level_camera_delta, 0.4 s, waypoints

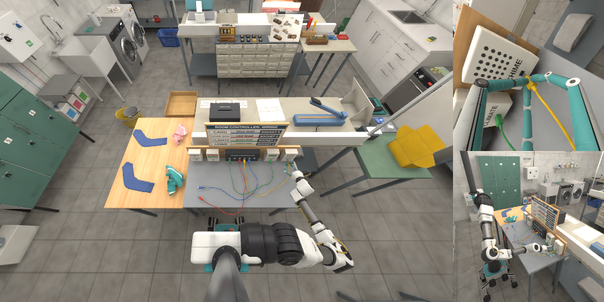R 496 1109 511, 0 55 84, -1 84 -55, 7, tips 0 -6 196, 11 4 198, -11 4 198. Base. Head 0 60. Camera 2019, -1 87 50, 100 1 0

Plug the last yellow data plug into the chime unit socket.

R500501502498498500513t500512496i469489486m532489486 B500500500
